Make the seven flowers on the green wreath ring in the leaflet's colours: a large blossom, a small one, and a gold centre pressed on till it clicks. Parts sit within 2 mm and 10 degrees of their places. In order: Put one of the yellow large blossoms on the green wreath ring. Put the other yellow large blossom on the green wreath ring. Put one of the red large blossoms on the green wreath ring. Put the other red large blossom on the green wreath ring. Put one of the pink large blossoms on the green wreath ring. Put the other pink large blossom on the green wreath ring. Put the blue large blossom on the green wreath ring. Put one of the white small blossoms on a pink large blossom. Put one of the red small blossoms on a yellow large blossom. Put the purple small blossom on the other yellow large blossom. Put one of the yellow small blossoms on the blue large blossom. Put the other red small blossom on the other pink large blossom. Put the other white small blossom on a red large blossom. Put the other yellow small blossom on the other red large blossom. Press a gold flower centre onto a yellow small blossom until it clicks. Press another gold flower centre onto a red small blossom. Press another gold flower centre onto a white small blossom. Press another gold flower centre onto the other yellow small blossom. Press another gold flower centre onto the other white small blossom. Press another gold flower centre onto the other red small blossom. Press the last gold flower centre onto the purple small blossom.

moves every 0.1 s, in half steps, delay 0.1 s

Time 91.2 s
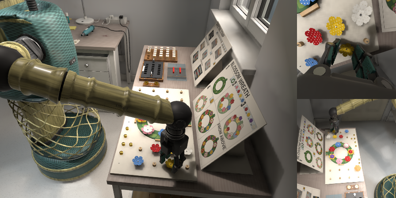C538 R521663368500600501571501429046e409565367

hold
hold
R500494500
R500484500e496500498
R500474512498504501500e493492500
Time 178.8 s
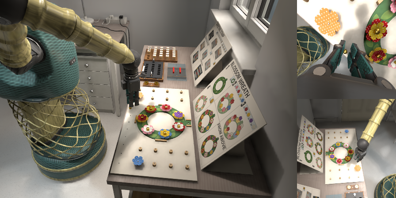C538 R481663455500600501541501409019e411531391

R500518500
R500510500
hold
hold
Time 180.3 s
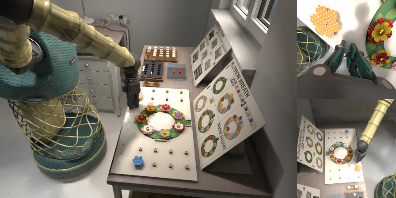C538 R481666455500600501541501409013e413532392

R520458495e484494493
R545458489e496500498
R571470482e518512503
R593484476e535522507
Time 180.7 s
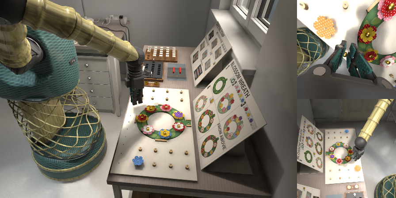C538 R488657454500600501541501409013e411531391

R601496473e545530512
R604500474e549532515
R604500474e552534515
R602500475e550532516
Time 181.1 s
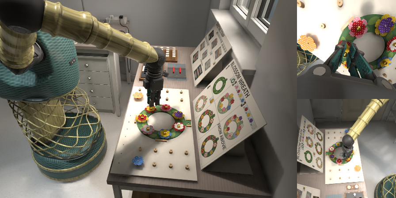C538 R509656447499600501541501409013e420537393

R596500476e549532519
R588502479e545532519
R577504481e540530520
R565508484e537528517
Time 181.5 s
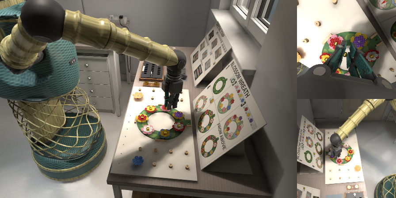C538 R529656442499600501541501409013e431545397

R551510488e529524513
R536512490
R523512495
R512510497
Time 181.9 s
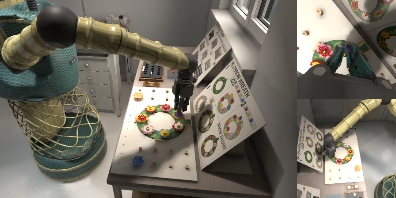C538 R539659439499600501541501409013e438550400

R504508500
R502506499
R500504500
hold
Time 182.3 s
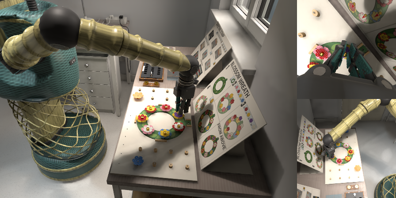C538 R540661439500600501541501409013e439552400

hold
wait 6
R501502502
hold
R500504500
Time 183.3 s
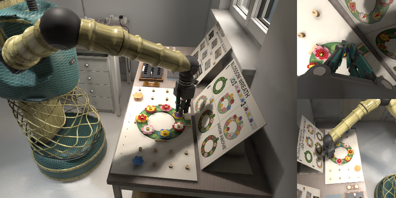C538 R540661439500600501541501409013e439552400

R500506500
R500508500
R500508500
R500508500
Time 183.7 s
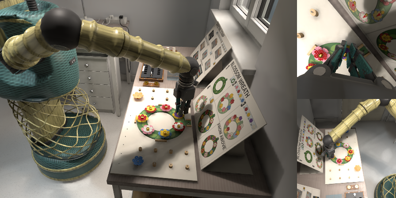C538 R540662439500600501541501409013e440552401

R498508501
R501508502
R501510502
R500512500
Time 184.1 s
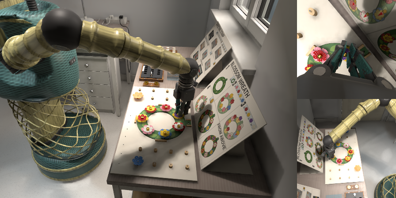C538 R540663439500600500541500409013e440553401

hold
R500508500
R500506500
R500504500
R500500500
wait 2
R501498502
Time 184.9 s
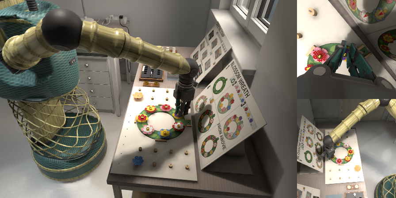C538 R540664439500600501541501409013e440553401

R501498502500500500510
R501498502500500500506
R498500501
hold
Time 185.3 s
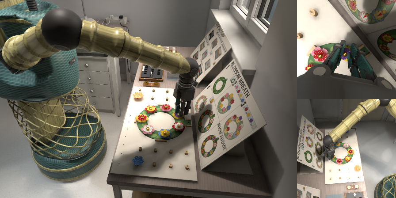C538 R540663439500600501541501409018e440553401

R500500500
R500490500
R500478500e492496495
R500468500
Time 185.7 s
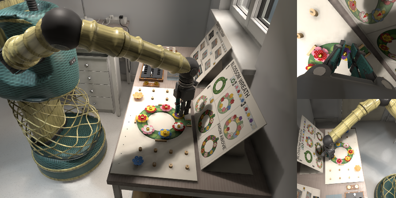C538 R540662439500600501541501409019e440552401

R500466500
R501478502
hold
R500498500
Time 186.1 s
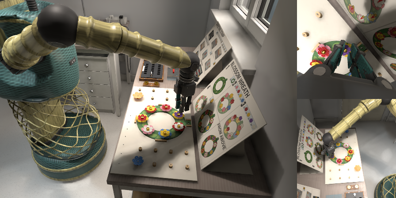C538 R540657439500600501541501409019e438550400

hold
R498498501
hold
R500494500500500500540
